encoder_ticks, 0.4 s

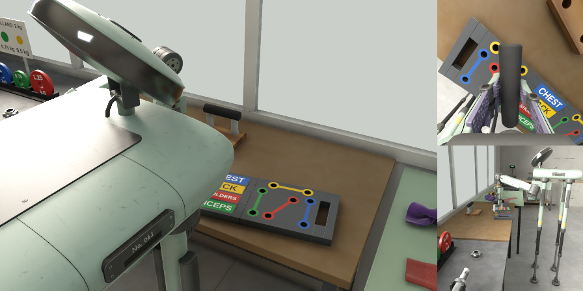R joints -101 107 67 114 65 103 104, 532 253 132, 1 1 -100, 83 -56 0, 31. Torso joints 565. Base. Camera -262 -488 791, 69 49 -53, 58 -81 -1
898,3266,2806,3350,2785,3216,3233,31,565,0,0,2048

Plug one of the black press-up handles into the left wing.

770,3255,2772,3455,2748,3204,3365,0,565,0,0,2048
